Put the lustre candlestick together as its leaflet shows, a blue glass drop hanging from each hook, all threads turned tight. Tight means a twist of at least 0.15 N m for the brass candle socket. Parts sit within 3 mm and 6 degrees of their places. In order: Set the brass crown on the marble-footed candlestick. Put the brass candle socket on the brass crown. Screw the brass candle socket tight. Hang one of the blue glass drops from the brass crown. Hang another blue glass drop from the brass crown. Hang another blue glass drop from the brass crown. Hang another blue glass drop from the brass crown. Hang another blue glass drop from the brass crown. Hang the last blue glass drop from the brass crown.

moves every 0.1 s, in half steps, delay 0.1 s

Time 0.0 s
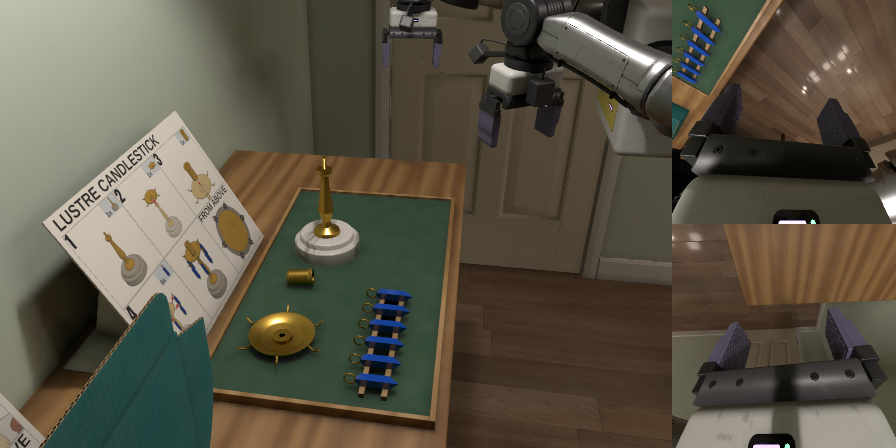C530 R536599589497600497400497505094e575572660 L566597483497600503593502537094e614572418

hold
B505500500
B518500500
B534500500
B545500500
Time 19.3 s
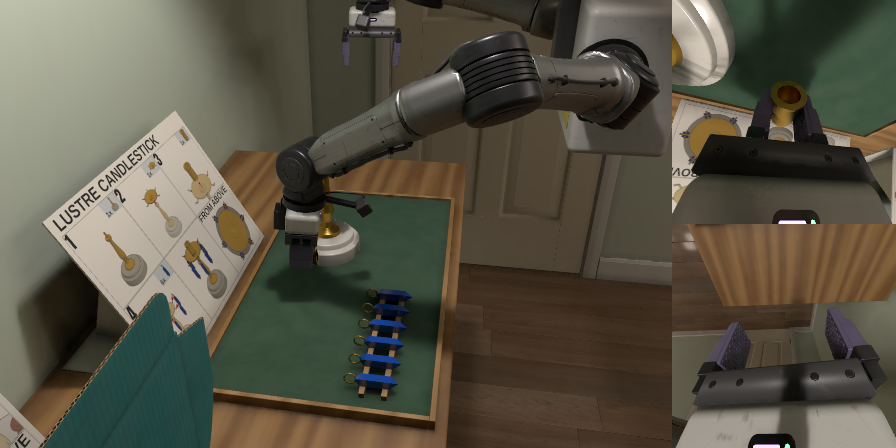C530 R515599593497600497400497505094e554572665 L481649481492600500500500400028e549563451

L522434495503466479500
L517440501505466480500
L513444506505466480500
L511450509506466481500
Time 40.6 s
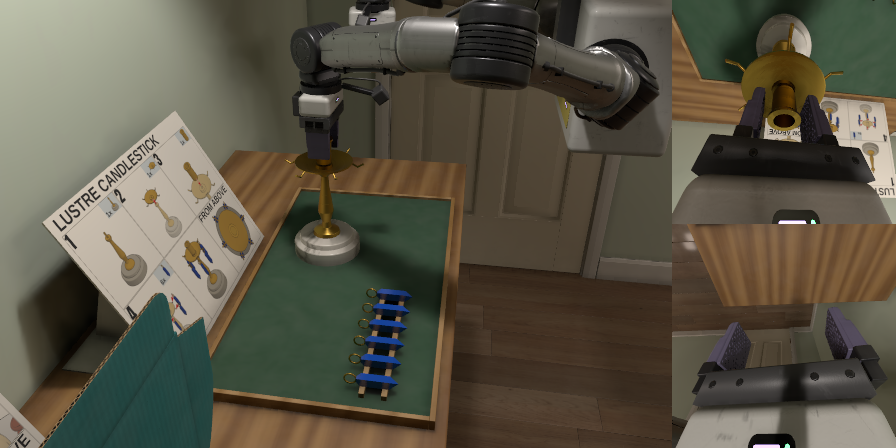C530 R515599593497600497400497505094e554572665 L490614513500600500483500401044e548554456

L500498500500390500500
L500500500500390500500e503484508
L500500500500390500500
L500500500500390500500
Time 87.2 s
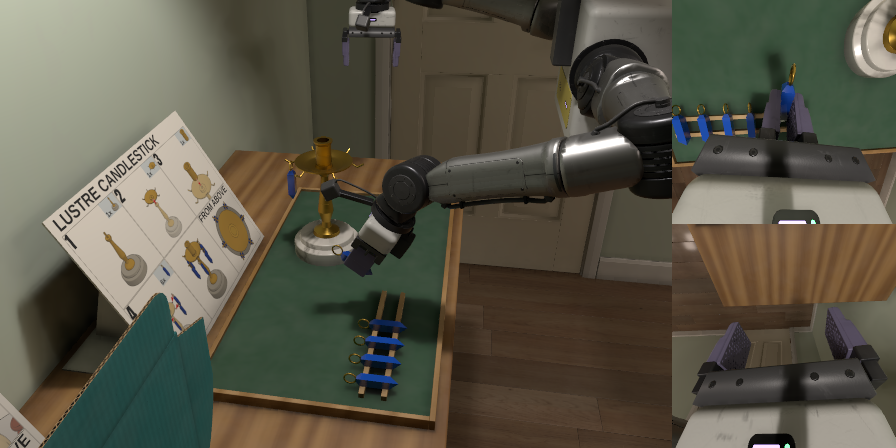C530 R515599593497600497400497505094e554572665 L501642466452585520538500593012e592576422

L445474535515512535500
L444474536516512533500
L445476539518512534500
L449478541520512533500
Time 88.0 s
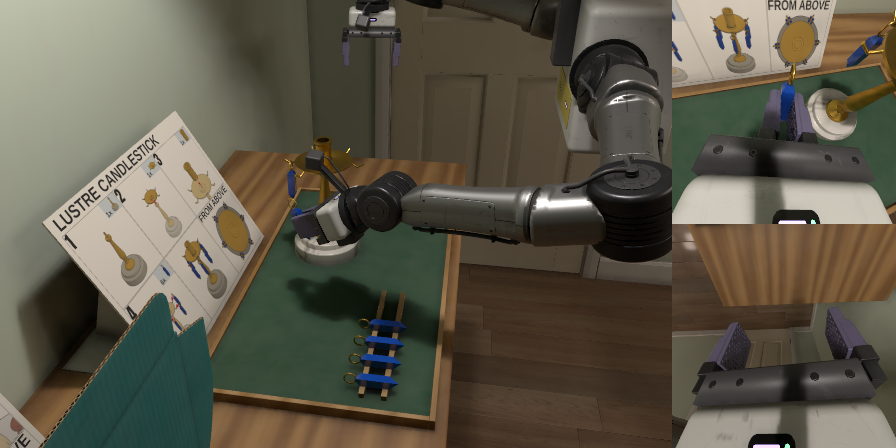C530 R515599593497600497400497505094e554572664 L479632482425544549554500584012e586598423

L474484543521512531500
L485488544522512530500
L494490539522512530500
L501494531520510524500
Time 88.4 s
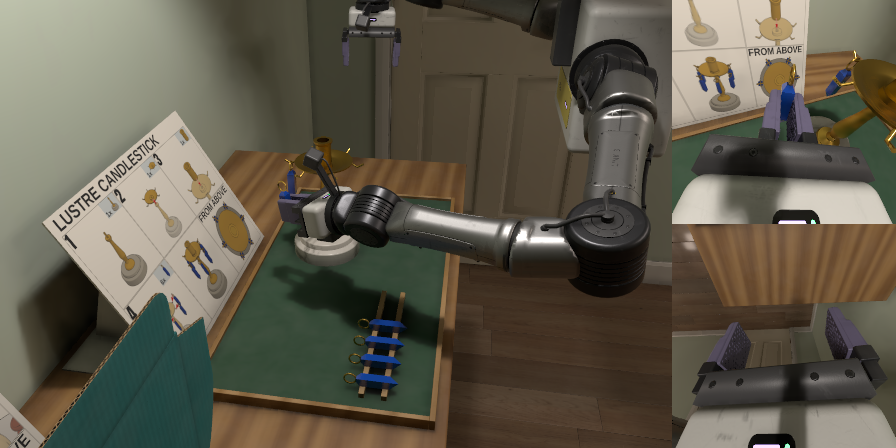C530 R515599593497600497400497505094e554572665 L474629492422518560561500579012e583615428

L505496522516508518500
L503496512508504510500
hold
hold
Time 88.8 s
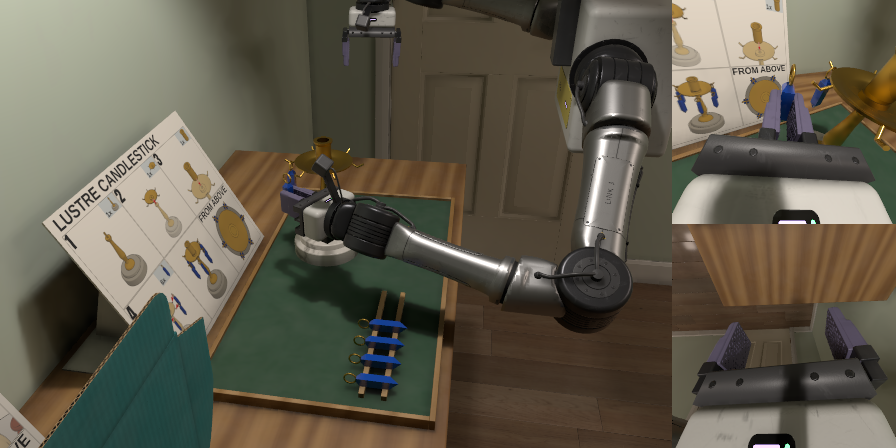C530 R515599593497600497400497505094e554572664 L474628497425501566566499575012e585637437

hold
L510502511
L519506522
L519510522
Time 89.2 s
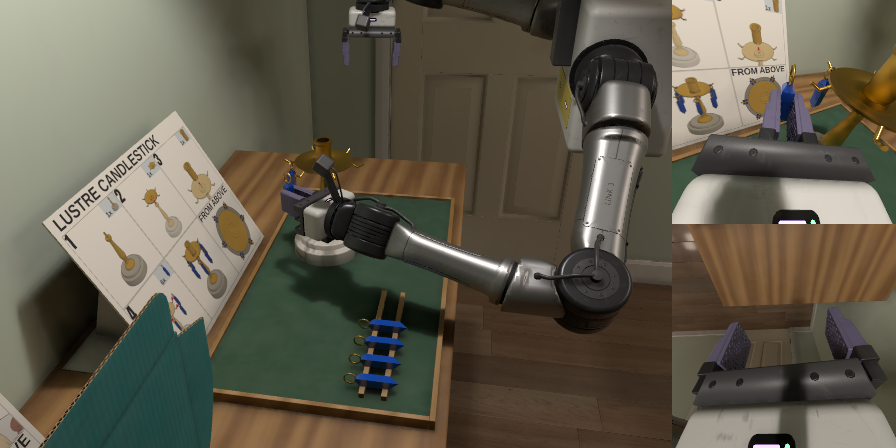C530 R515599593497600497400497505094e554572665 L475628497425501566566500575012e585637437

L516510518
L511510514
L510510511
L506508507
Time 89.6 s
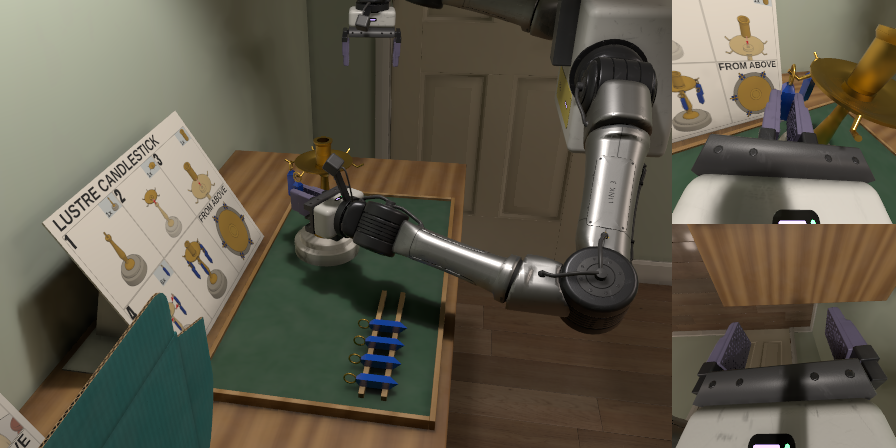C530 R515599593497600497400497505094e554572665 L478630501425501566566500575012e587636435

L503506503
hold
L500502500501500503500
hold
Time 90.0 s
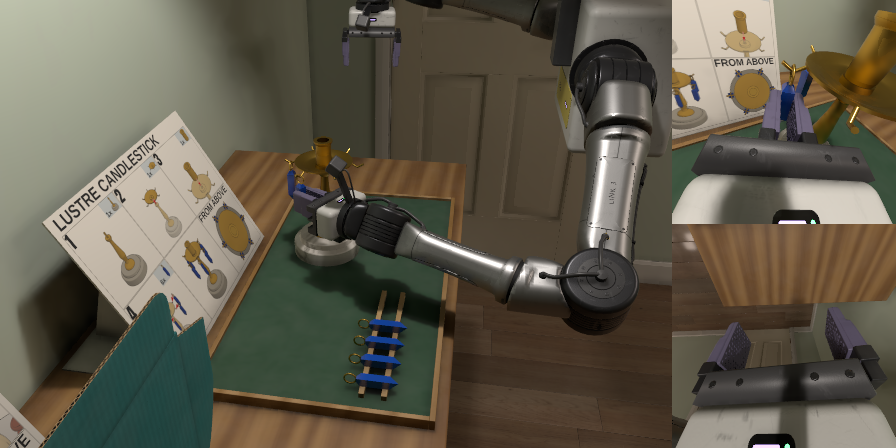C530 R515599593497600497400497505094e554572665 L479631502425501566566500575012e587637436

L502502501500500500500
hold
hold
L499500502500500500512
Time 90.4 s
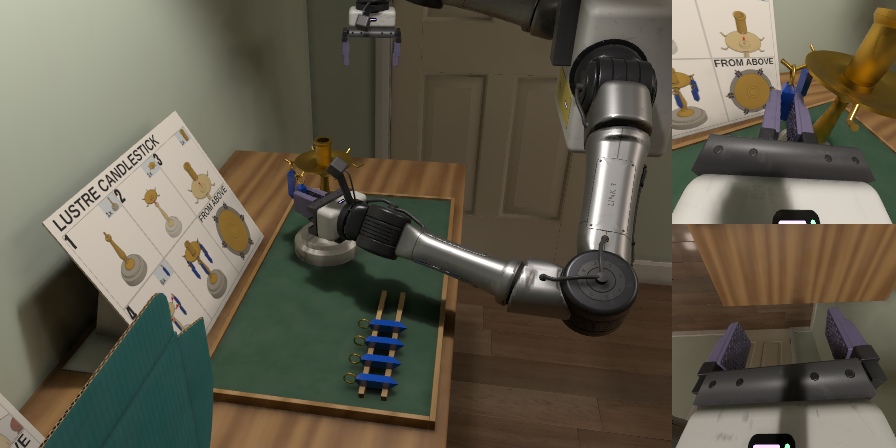C530 R515599593497600497400497505094e554572665 L479631502425500566566500575012e587638436

hold
hold
hold
hold
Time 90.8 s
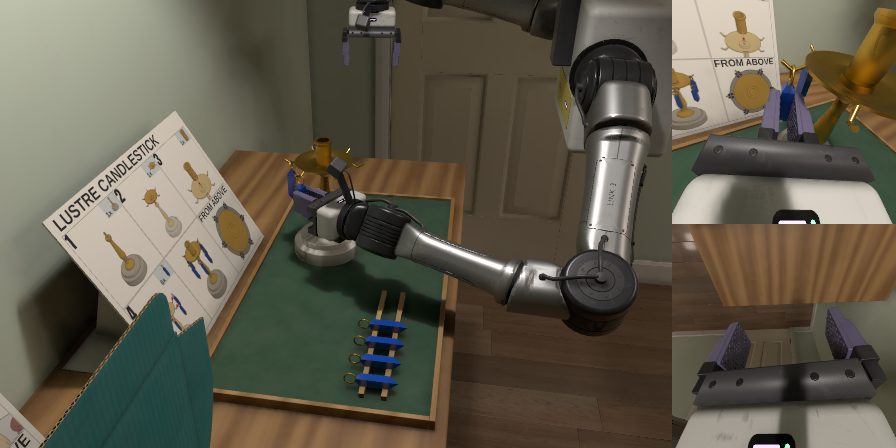C530 R515599593497600497400497505094e554572665 L479631503425500566566500575018e587638436

hold
hold
hold
L512500488
L524500476500498500500
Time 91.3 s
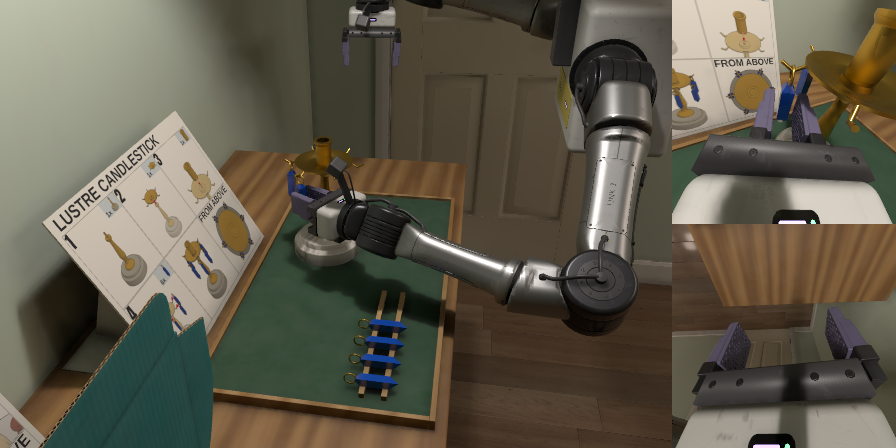C530 R515599593497600497400497505094e554572665 L479631502425500566566500575024e587638436

L520502465497488497500
L507500459494476493506
L503498455493472490500
L505500450494470489500
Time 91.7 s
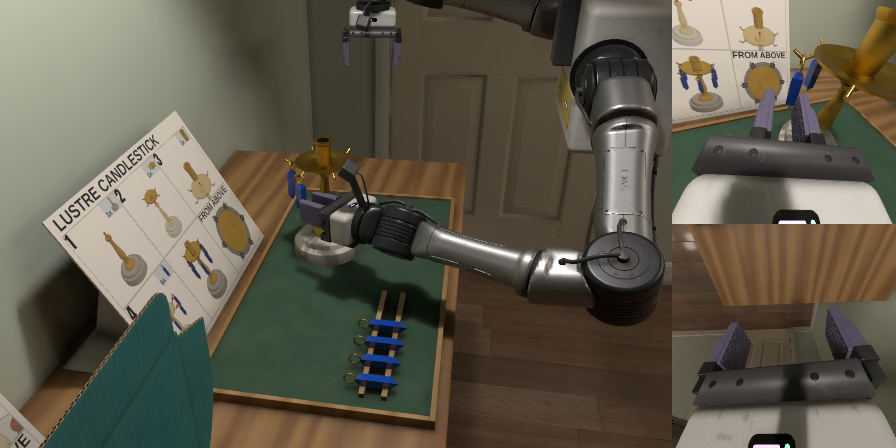C530 R515599593497600497400497505094e554572665 L483632496419503559559500581024e591626429

L513506442492468483500
L520508437490468478500
L525508434487472475500
L527510435488474473500
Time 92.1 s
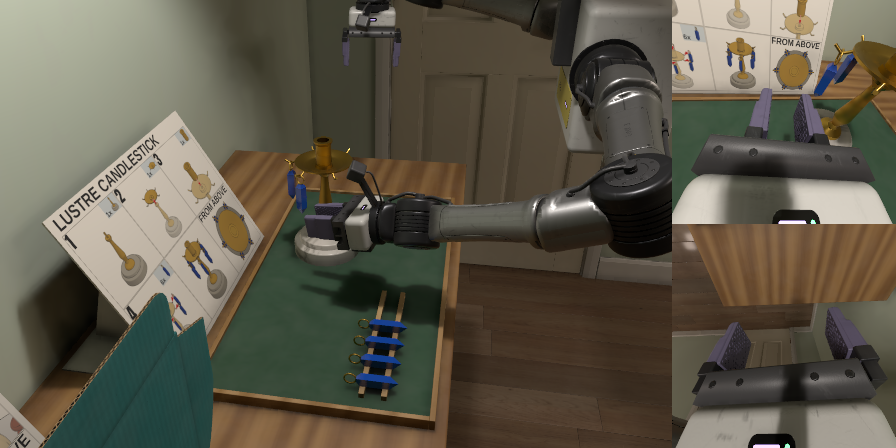C530 R515599593497600497400497505094e554572665 L486633482409519536537499593030e589594422

L530510439490478469500e493376516
L534512443491482465500e491376525
L533514447492486464500
L533516451492488464500
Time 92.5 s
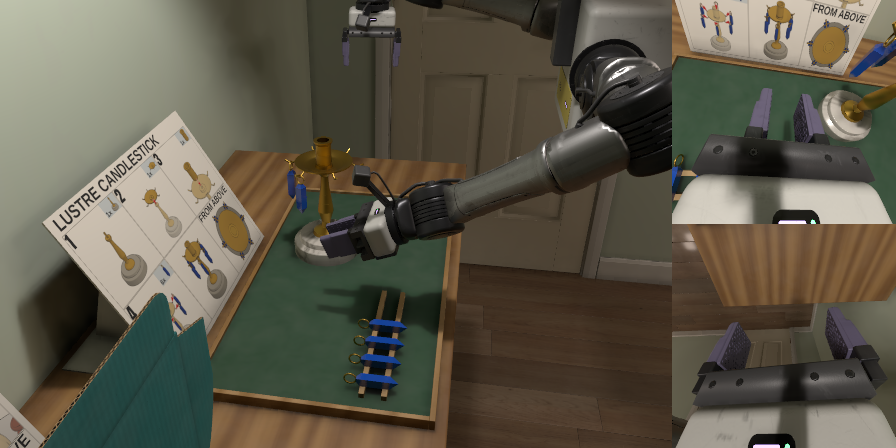C530 R515599593497600497400497505094e554572665 L493635469411542520522500598030e588568424

L531516455491490461500
L531516459494492460500
L529516465493494462500
L528518467493496462500
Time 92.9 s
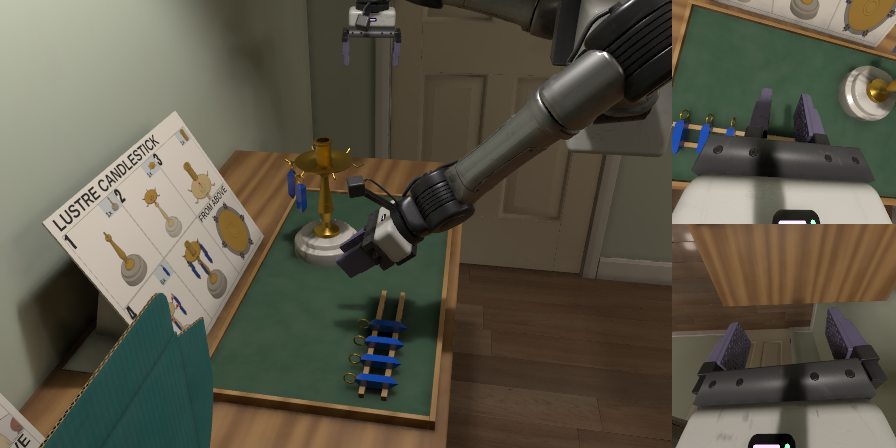C530 R515599593497600497400497505094e554572665 L499638460425566512515499599030e585549433

L527520470494498460500
L525520474494500460500
L522520479494502460500
L520520480494502460500
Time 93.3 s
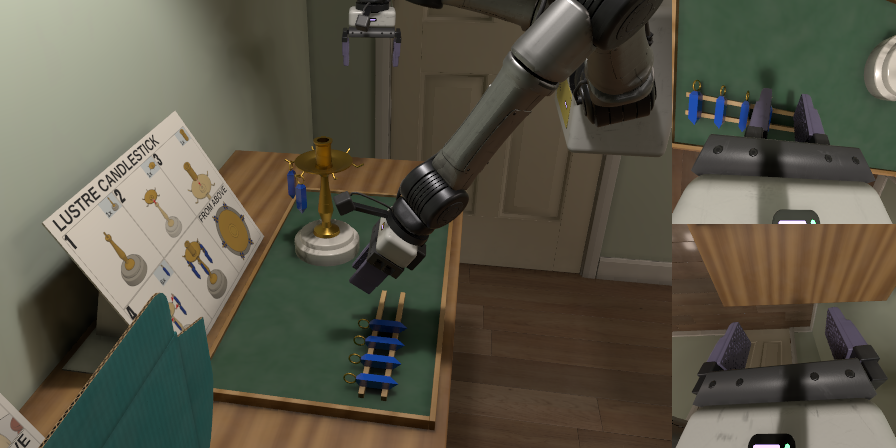C530 R515599593497600497400497505094e554572665 L505642454447584508514500599030e576536445

L518520484494502460500
L517520486494504460500
L516522489493504462500
L513522491491506461500e441512554
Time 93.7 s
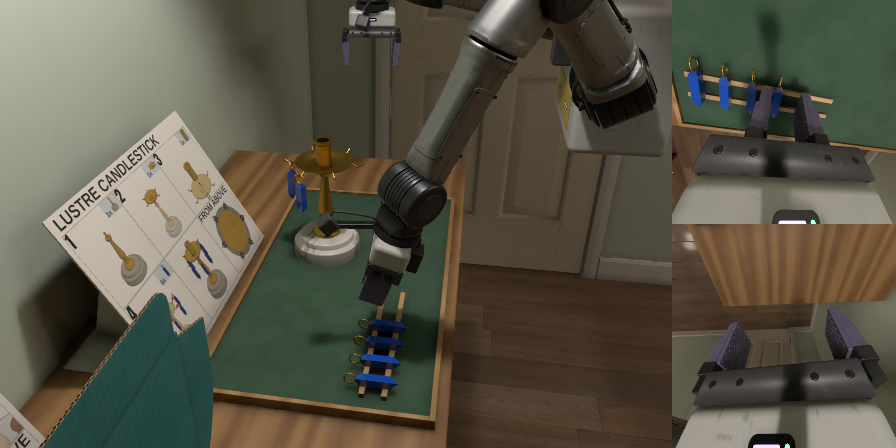C530 R515599593497600497400497505094e554572665 L509647451474596505516500599030e563532458

L511520494492506464500e451518541
L509518495494506469500e461520528
L505512498496504479500e473514516
Le489506506
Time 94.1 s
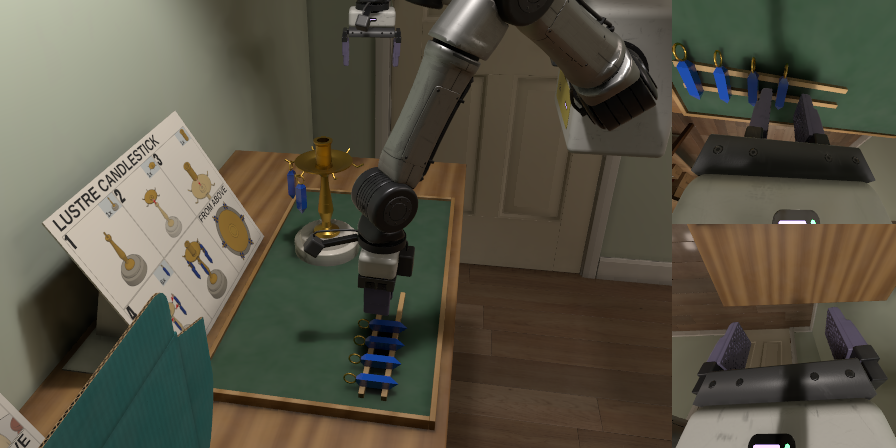C530 R515599593497600497400497505094e554572664 L511651450498600501521500598030e553535467

hold
hold
L511512496e503506488
L520528494e506514476
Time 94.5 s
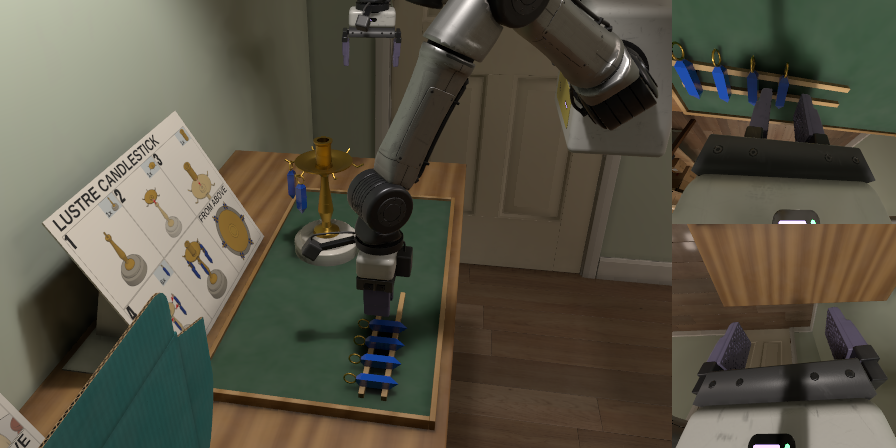C530 R515599593497600497400497505094e554572665 L511651450500600500521500598030e551536468

L522542495500498500500e502526470
L514546498e496532474
L504534500e492526483
L501520498e493516492
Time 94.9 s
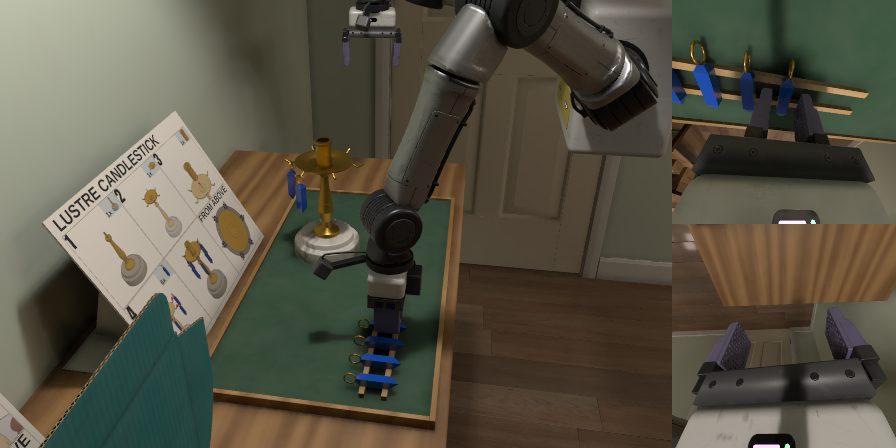C530 R515599593497600497400497505094e554572664 L515660449500600500520500598030e551541462

L498508499e496506498
L500504500e498504499
hold
L500500500500500500470
hold
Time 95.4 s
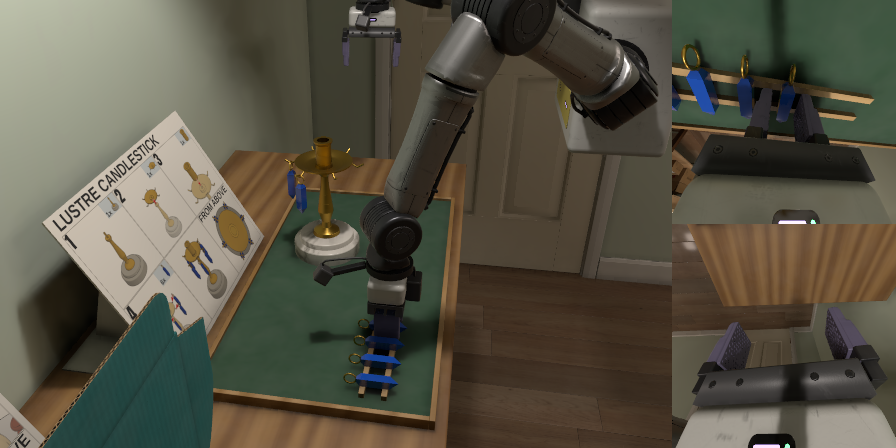C530 R515599593497600497400497505094e554572665 L515662449500600500520500598030e550543462

hold
hold
hold
hold
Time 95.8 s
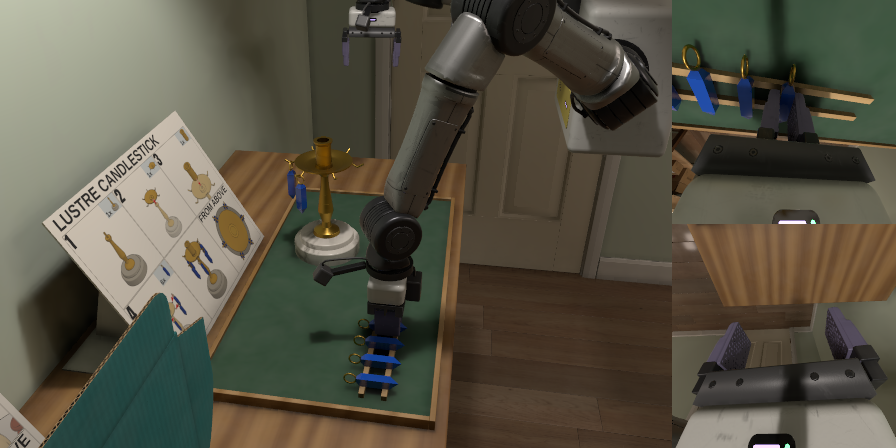C530 R515599593497600497400497505094e554572665 L515662449500600500520500598013e550543462

hold
hold
L500478500e514484498
L500460500499500502500e530472492
L497460501503502512500
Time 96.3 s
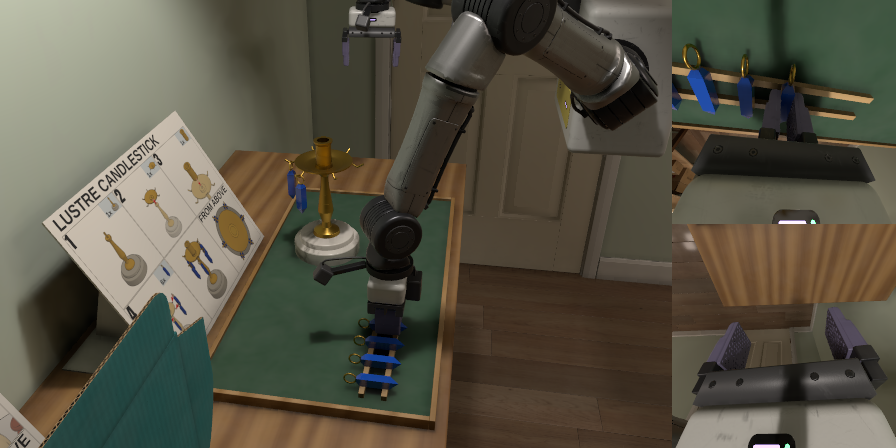C530 R515599593497600497400497505094e554572665 L515660449500600500520500598012e551542461

L497474503506504525500
L493478506507506534500
L491478509510506537500
L491476511510506537500
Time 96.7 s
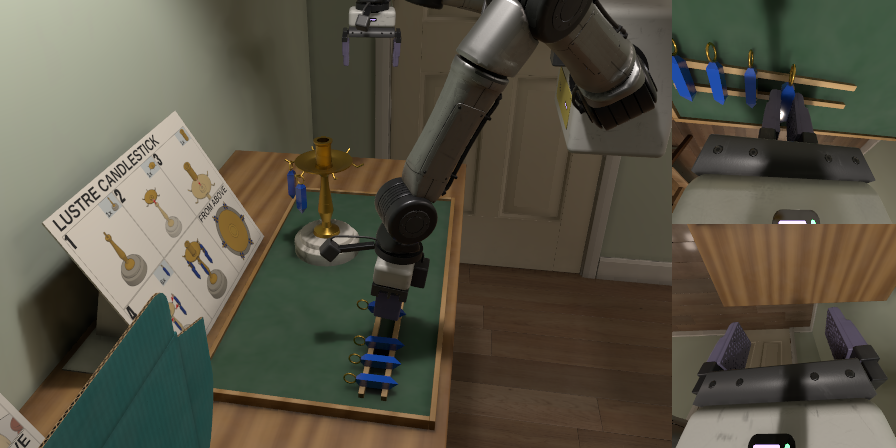C530 R515599593497600497400497505094e554572664 L514653449484599504523500597012e561537455

L492476512510504537500
L493476516511502540500
L491476520511502540500
L490474522511502538500
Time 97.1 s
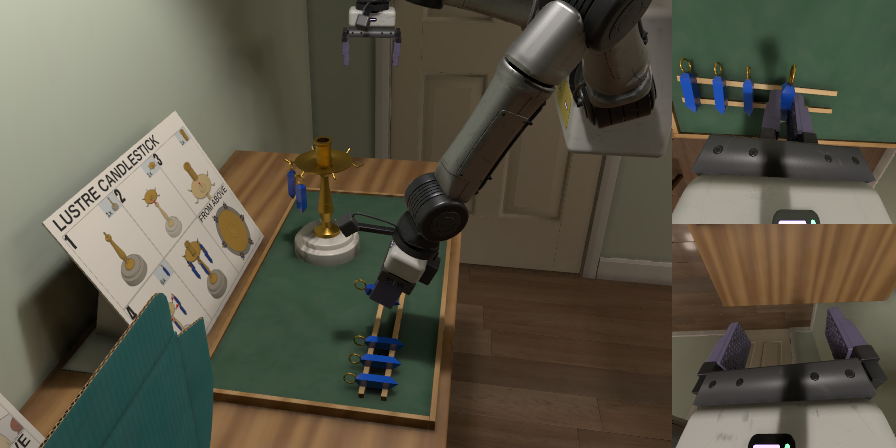C530 R515599593497600497400497505094e554572664 L512648452457590511526500597012e575537445

L490474526511500538500
L490474528511498538500
L490474533510496537500
L488474536510496537500e533540466
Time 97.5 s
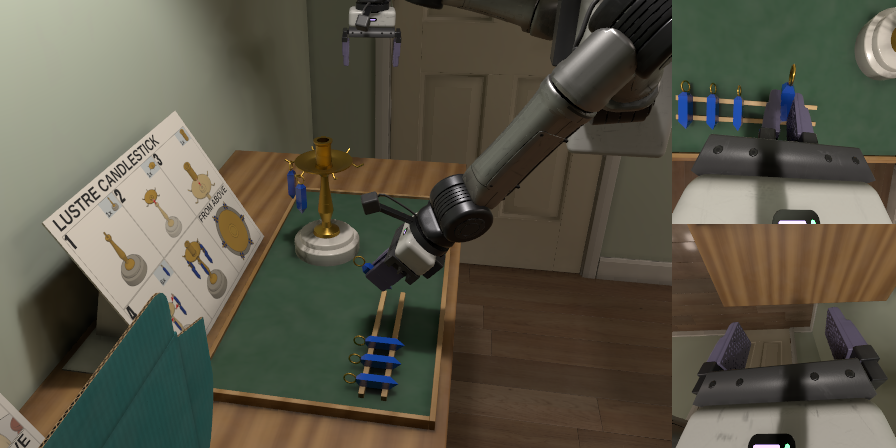C530 R515599593497600497400497505094e554572664 L510643457434573518526500597012e587543435

L487474538509494539500
L488474541509492539500
L487476544508488536500
L485476548508486536500
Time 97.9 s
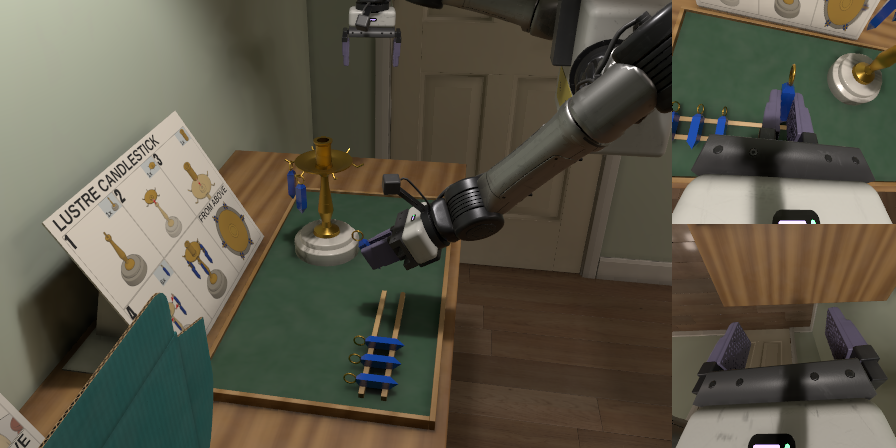C530 R515599593497600497400497505094e554572665 L508637465416551518521500598012e592551429

L484476550506484536500
L483476552504480535500
L482480551503478532500
L481482546502476529500
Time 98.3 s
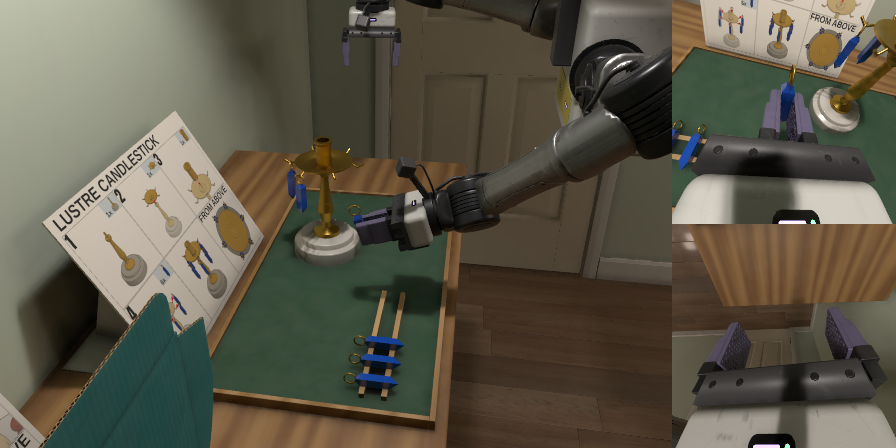C530 R515599593497600497400497505094e554572665 L504632476404527509509500600012e589566425

L482484540500472524500
L483488538499470522500e505718513
L480490539497468521500e487712544
L478492538497468516500e467674564
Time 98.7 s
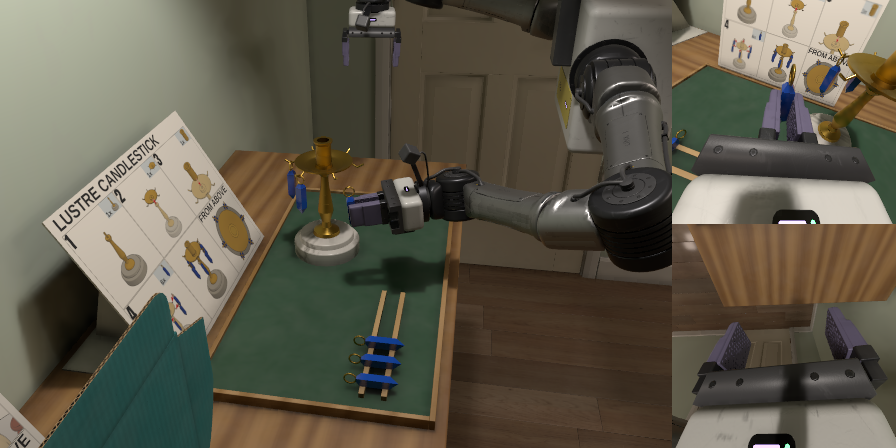C530 R515599593497600497400497505094e554572664 L501629484401509489489500599012e589605423

L480496530497468512500
L487498518497478507500
hold
hold
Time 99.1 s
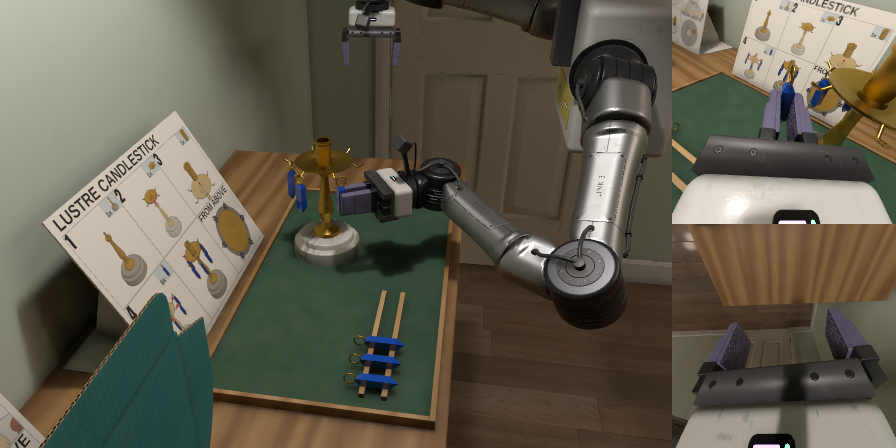C530 R515599593497600497400497505094e554572664 L496628491405500468468500595012e582634436

hold
L499500502
L498500505
L494504517
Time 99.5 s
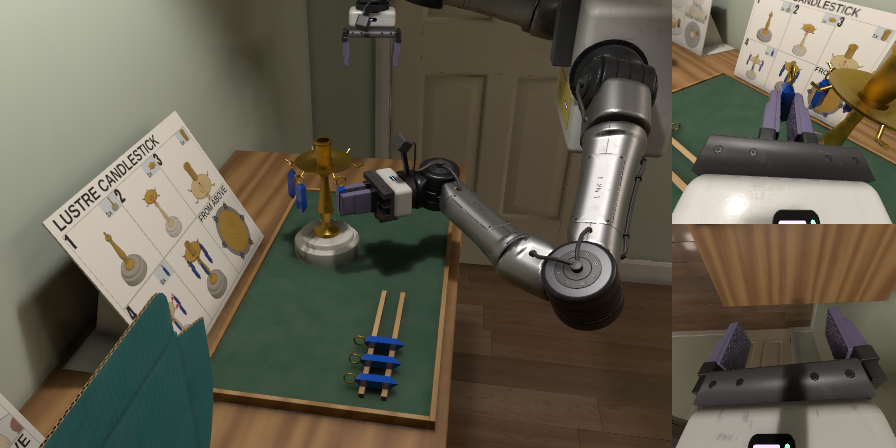C530 R515599593497600497400497505094e554572664 L497628491405500468468500595012e582634436

L490508526
L491510529
L492508523
L494510517
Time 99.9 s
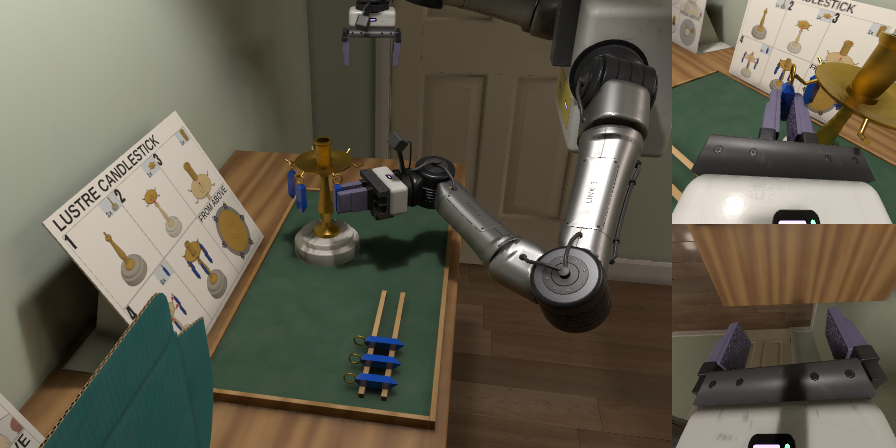C530 R515599593497600497400497505094e554572664 L495629496405500468468500595012e580639440

L495510511
L497508507
L498506504
hold
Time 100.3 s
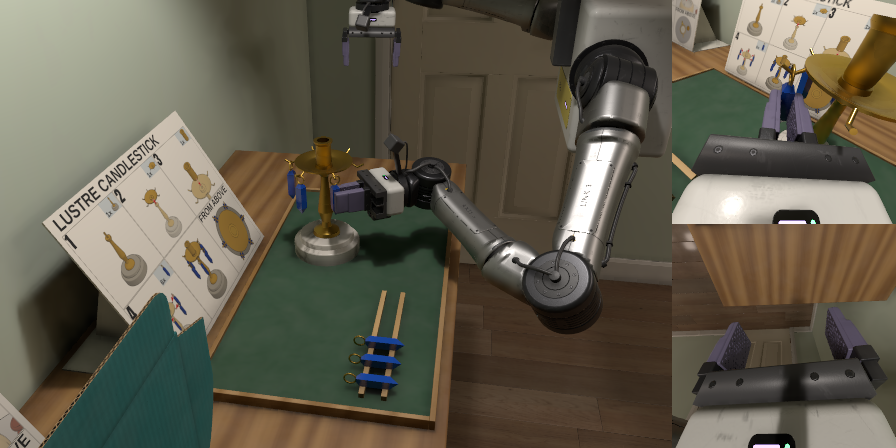C530 R515599593497600497400497505094e554572664 L494631498405500468468500595012e578642443

hold
hold
L500500500502500501512
hold
hold
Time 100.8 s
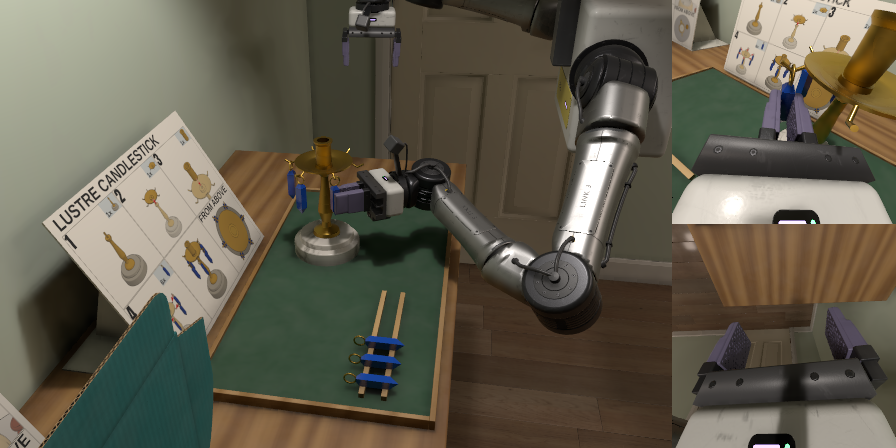C530 R515599593497600497400497505094e554572664 L494631499405500468468499595012e578642443

hold
hold
hold
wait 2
L517500506
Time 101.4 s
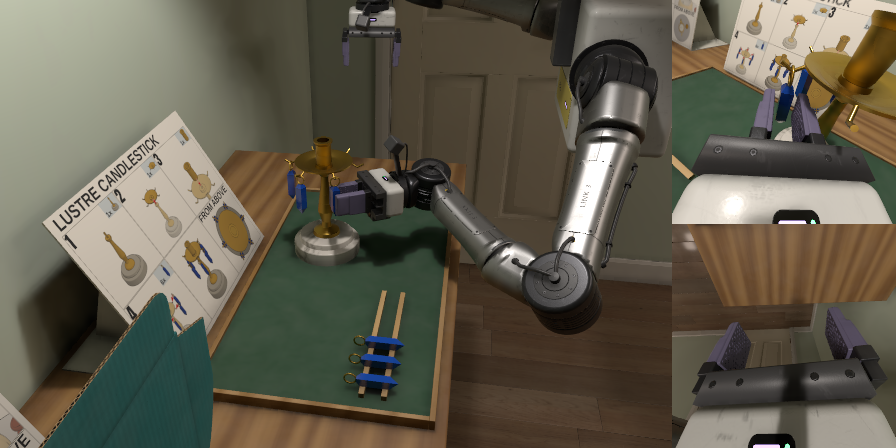C530 R515599593497600497400497505094e554572664 L494631499405500468468499595024e578642443

L532500506
L541502488501508494500
L539504463502516486506
L531504441505518478500
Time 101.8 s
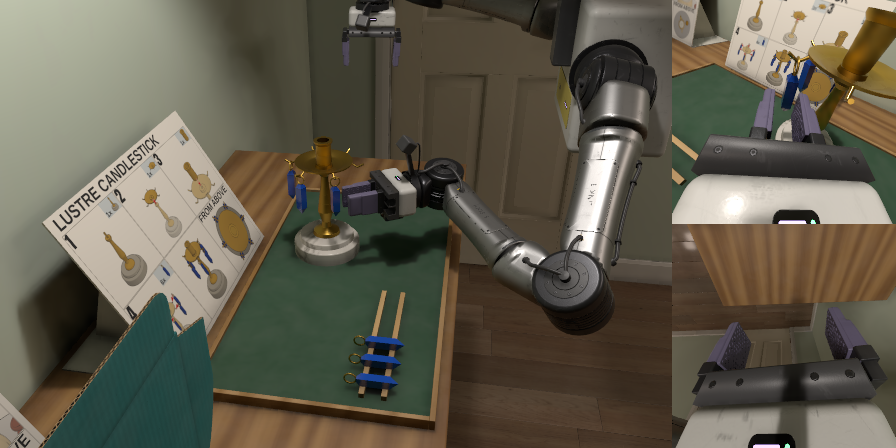C530 R515599593497600497400497505094e554572664 L501632498404503472472500596024e581640440

L521506433506516476500e542356420
L515506437504514476500
L511506446504512477500
L505504450504510477500
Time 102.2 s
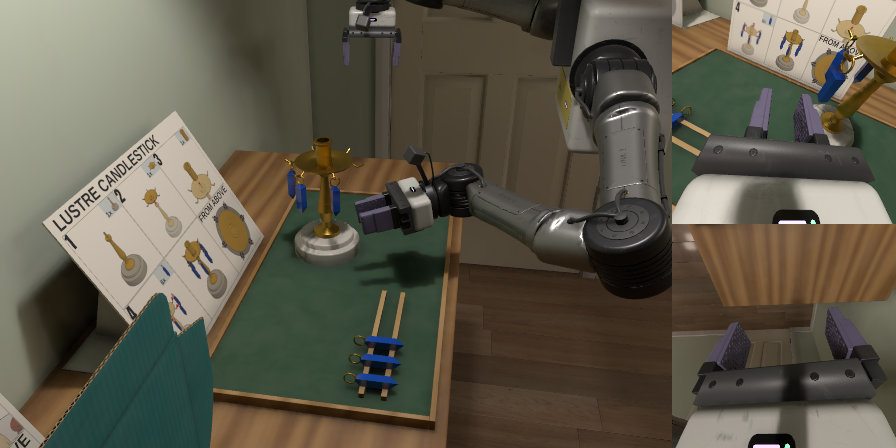C530 R515599593497600497400497505094e554572665 L505633484403520483483500599030e590611424

L502506452504510477500e474298510
L503510444503512473500
L504512432502512466500
L503512425502512461500
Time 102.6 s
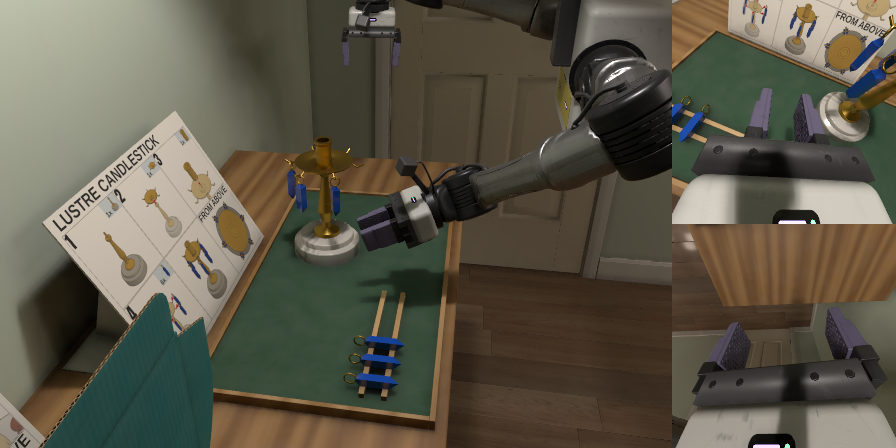C530 R515599593497600497400497505094e554572665 L506635473407537492492500600030e586570425

L501514428502512461500
L502514437502510461500
L502516442500510461500
L501516448500510461500
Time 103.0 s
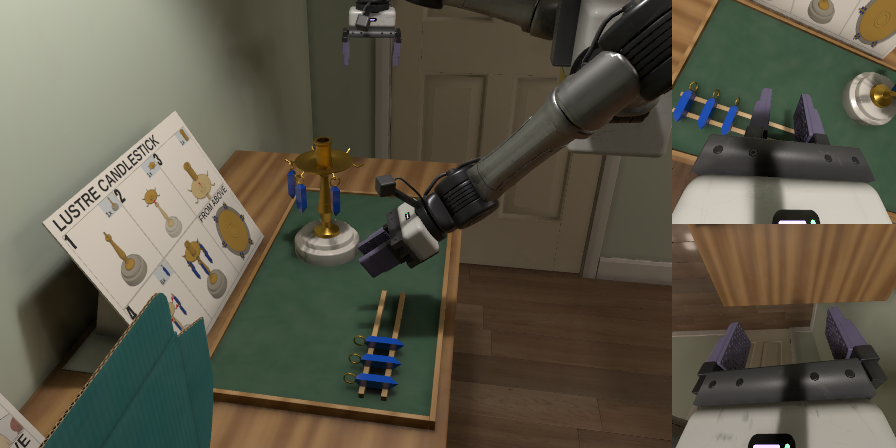C530 R515599593497600497400497505094e554572664 L506638458421561500500500600030e588548432

L502518452498510462500
L503518460498510462500
L502520461498510462500
L502520466496510461500
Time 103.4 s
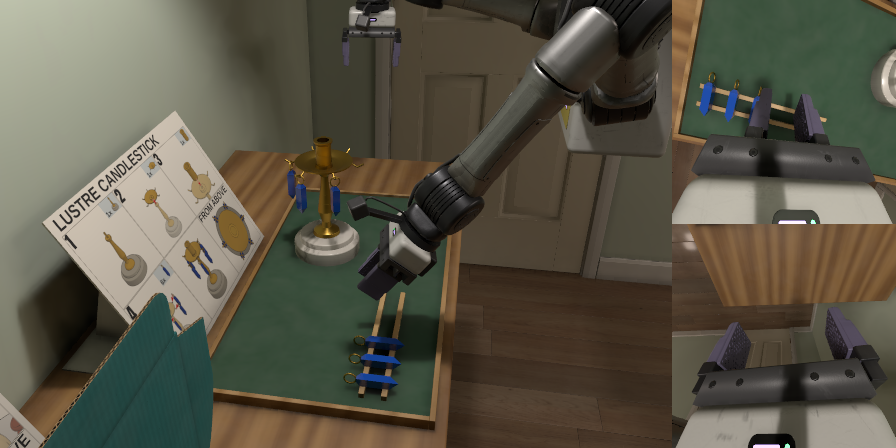C530 R515599593497600497400497505094e554572664 L507642448441581504507500600030e582538441

L502520470496510461500
L504520476496508461500
L505520478496508461500
L506520483493508462500
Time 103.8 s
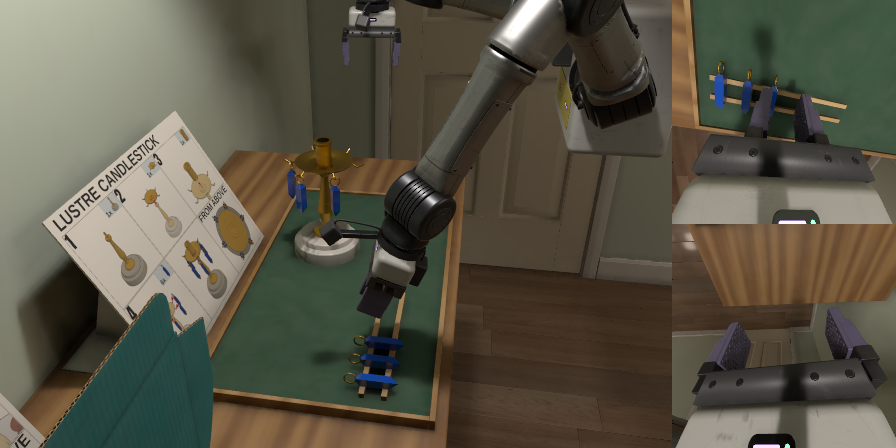C530 R515599593497600497400497505094e554572664 L507646442467594505514500599030e568535452

L506520487493508462500
L506520492492508464500
L507520494492506468500e452522533
L503512497496504480500e474516515
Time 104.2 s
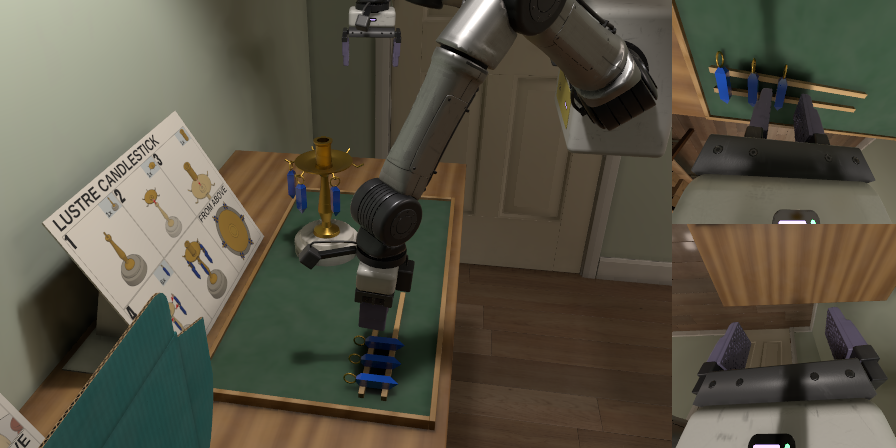C530 R515599593497600497400497505094e554572664 L509650440494600501520500598030e554537462

Le492506503
hold
hold
L511514496e506506487
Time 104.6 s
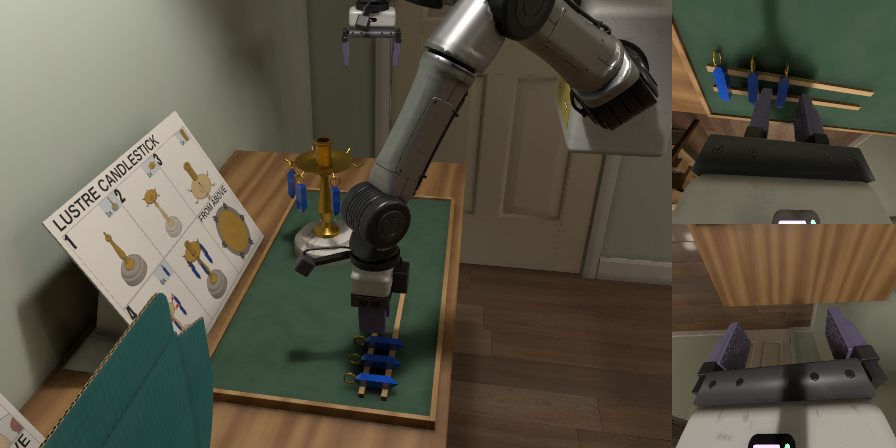C530 R515599593497600497400497505094e554572664 L509651439500600500521500598030e551539464

L520528494e510514474
L522542495e508524468
L512544497500498500500e502530472
L506536501e497526481
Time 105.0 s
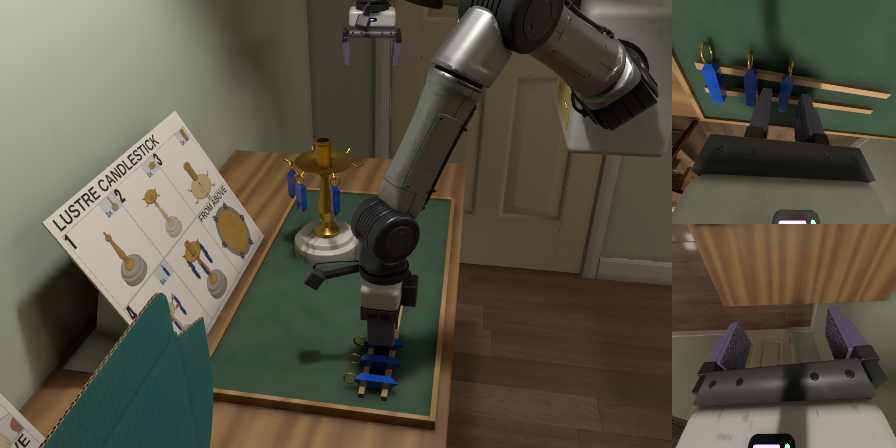C530 R515599593497600497400497505094e554572665 L513658438500600500521500598030e552542460

L502520501
L500508500
hold
hold
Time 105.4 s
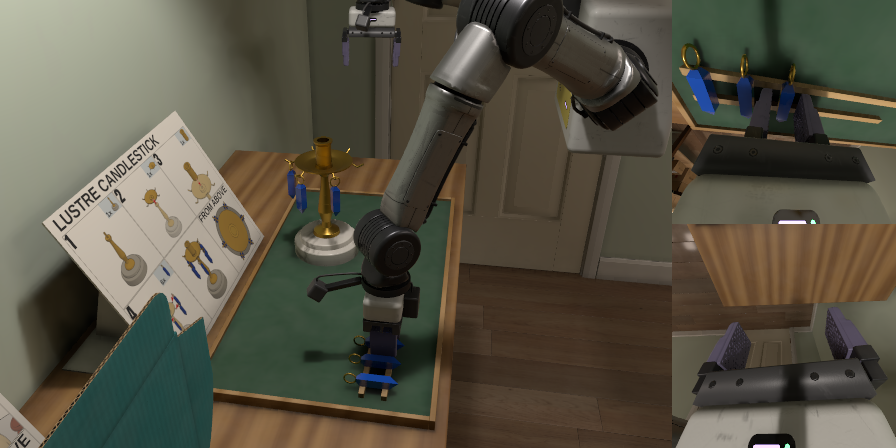C530 R515599593497600497400497505094e554572664 L513662438500600500520500598030e552546457

L500500500500500500470
hold
hold
hold
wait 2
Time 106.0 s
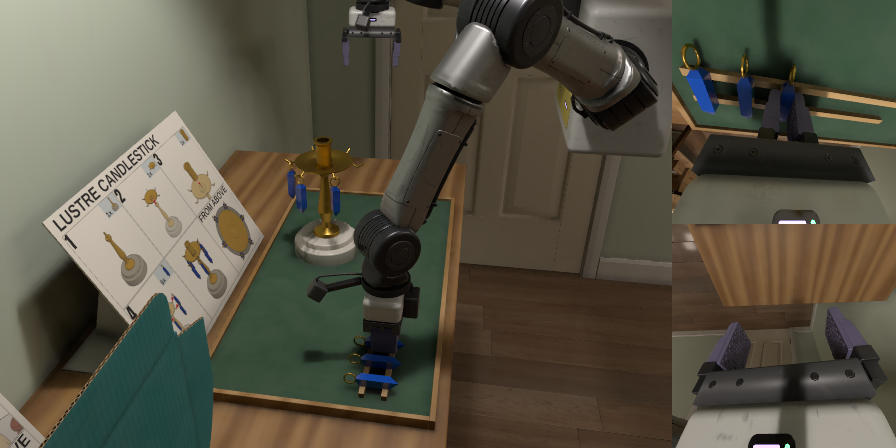C530 R515599593497600497400497505094e554572664 L513662438500600500520500598013e552546457

hold
hold
L500478500
L500460500499502502500
L499462497502506510500
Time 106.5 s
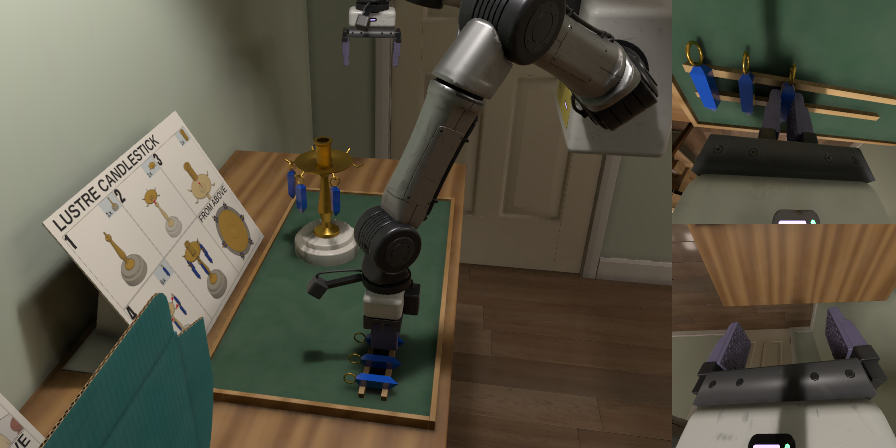C530 R515599593497600497400497505094e554572664 L513659439500600500520500598012e552545458

L502476496505512518500
L504482500507516527500
L505480502509518533500
L504480506511516534500
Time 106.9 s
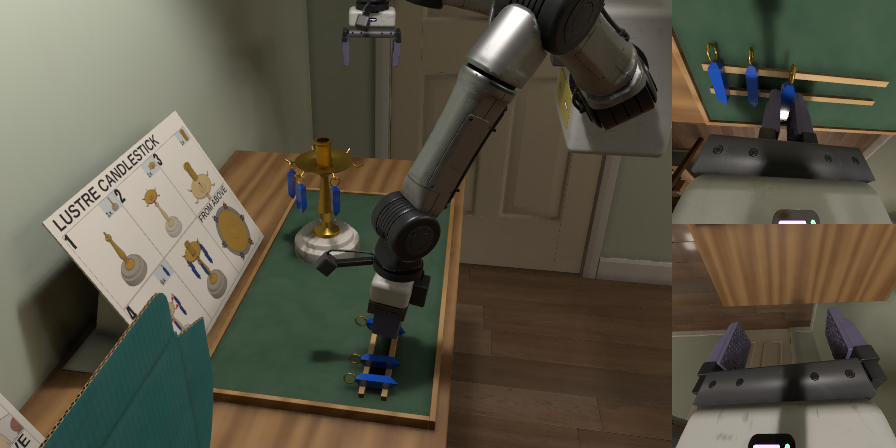C530 R515599593497600497400497505094e554572664 L513653438485599505529500596012e562540452

L502480510513514534500
L501480518513514534500
L502480525515512535500
L501480531517510536500
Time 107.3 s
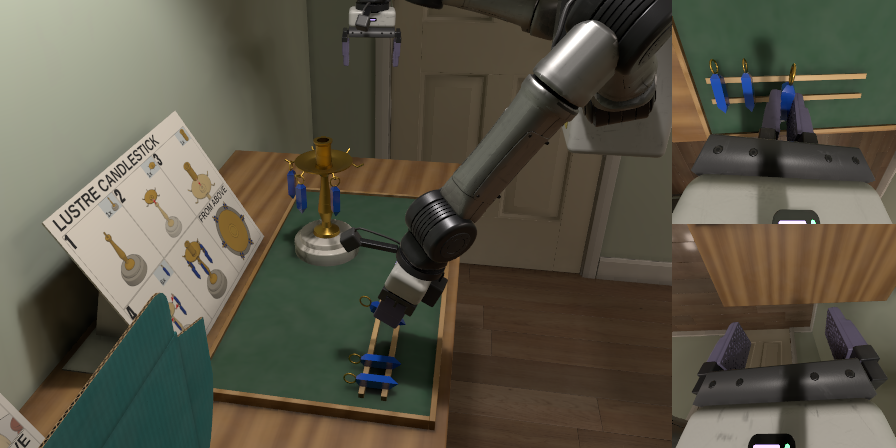C530 R515599593497600497400497505094e554572665 L514649441462591516539500592012e580542439

L501482538517506536500
L499482546518504534500
L498482554518500534500
L495484564517496536500
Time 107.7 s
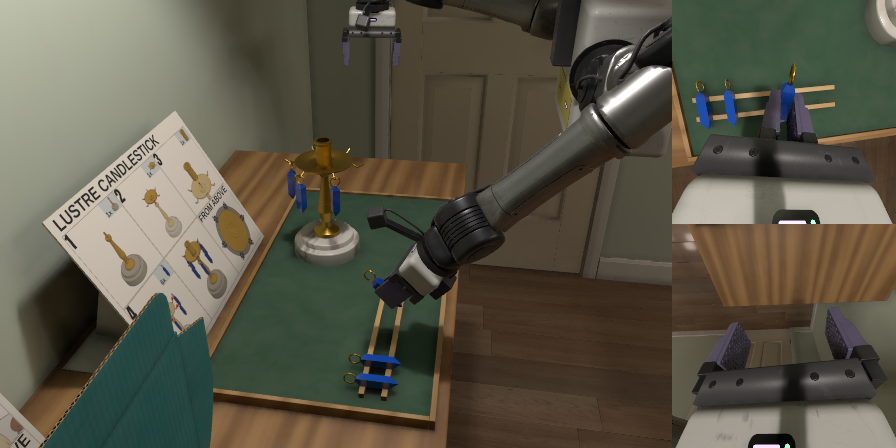C530 R515599593497600497400497505094e554572665 L514645450441575528543500590012e598552428

L494486572517494536500
L492488582515490535500
L488488591513486534500
L484490598514480533500
